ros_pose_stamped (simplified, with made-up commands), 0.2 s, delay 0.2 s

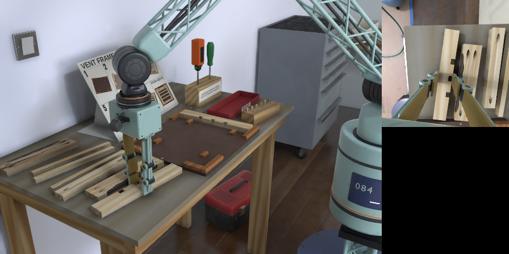R 725 -520 30, 0 0 -100, -16 -99 0, 43. Camera 1458 133 627, -77 -50 -40, -54 84 -1
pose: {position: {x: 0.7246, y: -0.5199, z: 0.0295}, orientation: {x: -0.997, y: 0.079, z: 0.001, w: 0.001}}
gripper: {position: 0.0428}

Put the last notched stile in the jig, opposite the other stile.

pose: {position: {x: 0.7146, y: -0.5182, z: 0.0906}, orientation: {x: -0.988, y: 0.157, z: -0.001, w: 0.002}}
gripper: {position: 0.0242}
